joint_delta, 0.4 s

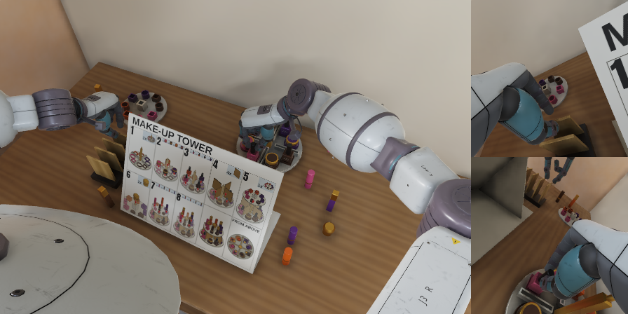R joints 105 25 -97 77 119 -49 -55, 762 69 87, -2 7 -100, -4 100 7, 1, tips 23 42 153, 24 72 155, 9 55 79. L joints 128 85 -123 124 39 -51 71, 623 446 135, 10 0 -99, -98 -19 -10, 4, tips 22 -40 153, 24 -76 155, 8 -54 93. Torso joints 469. Base. Camera 134 -163 923, 54 25 -80, 40 -91 -1

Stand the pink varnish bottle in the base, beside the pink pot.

R498499500500499502500499t500516496i503483494m500499501 L496498498496496505503501t500501500i500500500m500500500 B500500500
